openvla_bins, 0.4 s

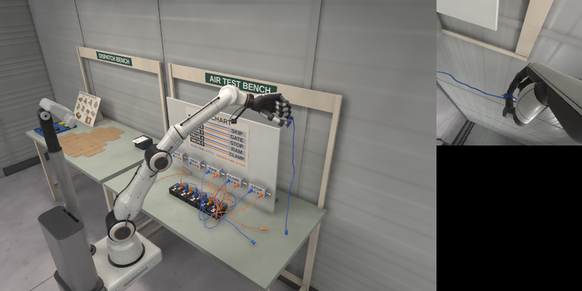R 317 -97 1325, 72 60 -36, 64 -36 67, 0, tips 22 52 154, 28 80 157, 9 64 89, -15 60 80, -31 59 72. Base. Camera 2063, -2 -89 -46

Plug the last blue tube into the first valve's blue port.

128 128 128 128 128 128 0 128 128 128 128 128 128 128 128 128 128 128 128 128 128 128 128 128 128
